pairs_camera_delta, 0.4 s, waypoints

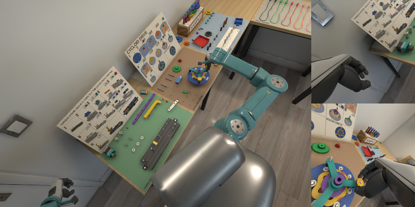R 336 -241 1025, 13 47 87, 10 -88 46, 20, tips 15 25 124, 24 61 125, 6 59 126. L -392 392 732, 13 47 87, 63 64 -45, 16, tips 15 -31 125, 24 -63 126, 7 -63 126. Base. Camera 916, -13 -47 -87

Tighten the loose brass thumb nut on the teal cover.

R: position x=+0 y=+1 z=+0 grip=-19 thumb thumb_x=+3 thumb_y=+26 thumb_z=-9 index index_x=-3 index_y=-14 index_z=-5 middle middle_x=-1 middle_y=-11 middle_z=-7 | L: position x=+0 y=+0 z=+0 thumb thumb_x=+0 thumb_y=+1 thumb_z=+0 index index_x=+0 index_y=+0 index_z=+0 middle middle_x=+0 middle_y=+0 middle_z=+0 | base forward=+0 left=+0 turn_left=+0.0
